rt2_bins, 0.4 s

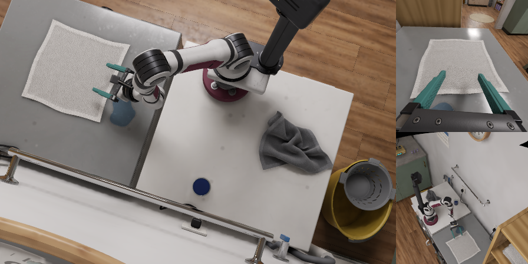R 144 -380 66, -13 -81 -58, -99 16 0, 80. Camera 377 12 1441, -12 -3 -99, -31 95 0

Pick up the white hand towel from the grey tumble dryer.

0 127 128 124 128 128 128 0
